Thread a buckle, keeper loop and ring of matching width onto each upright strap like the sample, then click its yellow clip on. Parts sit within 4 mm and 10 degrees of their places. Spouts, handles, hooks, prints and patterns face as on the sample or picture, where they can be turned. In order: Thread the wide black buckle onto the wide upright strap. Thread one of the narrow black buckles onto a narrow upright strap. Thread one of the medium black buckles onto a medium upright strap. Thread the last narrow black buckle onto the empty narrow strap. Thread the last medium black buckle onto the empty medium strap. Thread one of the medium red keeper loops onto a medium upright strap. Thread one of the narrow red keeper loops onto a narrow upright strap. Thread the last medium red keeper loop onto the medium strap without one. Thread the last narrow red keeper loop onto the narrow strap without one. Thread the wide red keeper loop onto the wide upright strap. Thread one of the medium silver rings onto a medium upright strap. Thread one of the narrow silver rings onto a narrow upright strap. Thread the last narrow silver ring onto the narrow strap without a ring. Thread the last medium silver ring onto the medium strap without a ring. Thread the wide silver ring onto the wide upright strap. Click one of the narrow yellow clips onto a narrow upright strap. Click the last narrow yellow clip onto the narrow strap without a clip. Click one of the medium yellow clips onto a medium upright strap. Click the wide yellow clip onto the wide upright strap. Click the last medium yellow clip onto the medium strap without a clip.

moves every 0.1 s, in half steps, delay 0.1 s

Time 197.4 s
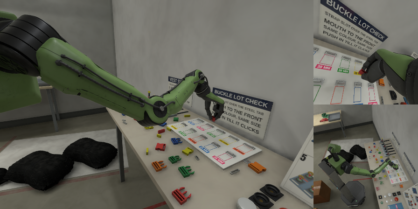C518 R573569427506600498599494511005t515537624i524558625m507556625r490543556e498540369

R511504499
hold
hold
hold
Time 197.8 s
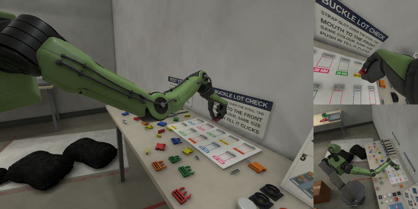C518 R575569427506600499599494511005t515537624i524558625m507556625r490543556e499538371

B502500504
B507500515
B513500530
R497502508 B519501545
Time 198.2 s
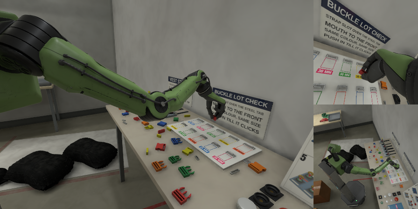C518 R574569434506600500599494514005t515537624i524558625m507556625r490543556e499538374

B525501558
B529502566
R499500503 B531502570
B532502571
